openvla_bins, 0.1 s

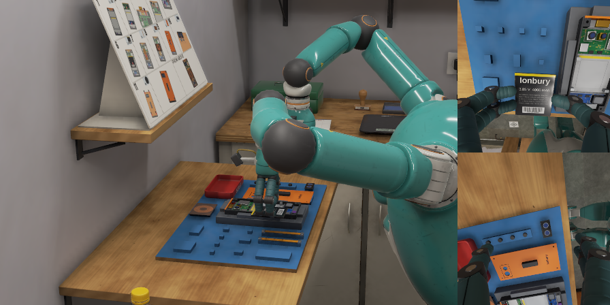R 175 27 1944, 2 95 31, 91 10 -39, 126, tips 0 -75 146, 12 74 147, -12 74 147. L 89 129 1666, 1 96 28, 25 -28 93, 49, tips 0 34 132, 12 -32 131, -12 -32 131. Base. Camera 1602, -2 -95 -30

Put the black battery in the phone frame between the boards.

128 128 128 128 128 128 255 128 128 128 128 128 128 128 128 128 128 123 146 128 128 128 69 128 128 128 128 128 128 128 128 128 128 128 128
